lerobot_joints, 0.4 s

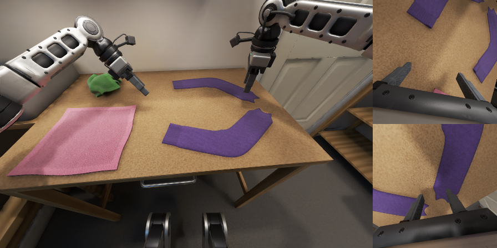R joints 105 35 -99 71 -81 92 -36, 550 -231 180, 4 -2 -100, 95 -32 4, 54. L joints 80 37 -64 67 104 -90 -31, 553 169 165, -1 -54 -84, -88 -40 26, 110. Torso joints 221. Base. Head 0 47. Camera 120 0 423, 68 0 -73, 0 -100 0
{"right_j1.pos": 104.8, "right_j2.pos": 35.3, "right_j3.pos": -98.9, "right_j4.pos": 71.3, "right_j5.pos": -80.5, "right_j6.pos": 92.4, "right_j7.pos": -36.0, "right_grip.pos": 49, "left_j1.pos": 80.5, "left_j2.pos": 37.3, "left_j3.pos": -64.4, "left_j4.pos": 67.5, "left_j5.pos": 103.9, "left_j6.pos": -89.6, "left_j7.pos": -31.3, "left_grip.pos": 100, "t1.pos": 221.1, "forward.pos": 0.0, "left.pos": 0.0, "turn_left.pos": 0.0, "pan.pos": 0.0, "tilt.pos": 47.0}

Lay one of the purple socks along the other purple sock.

{"right_j1.pos": 104.3, "right_j2.pos": 35.4, "right_j3.pos": -99.1, "right_j4.pos": 71.7, "right_j5.pos": -80.7, "right_j6.pos": 91.8, "right_j7.pos": -35.8, "right_grip.pos": 49, "left_j1.pos": 89.0, "left_j2.pos": 21.5, "left_j3.pos": -74.6, "left_j4.pos": 57.5, "left_j5.pos": 94.6, "left_j6.pos": -86.5, "left_j7.pos": -49.1, "left_grip.pos": 100, "t1.pos": 227.0, "forward.pos": -0.1, "left.pos": 0.0, "turn_left.pos": 0.0, "pan.pos": 0.0, "tilt.pos": 47.0}
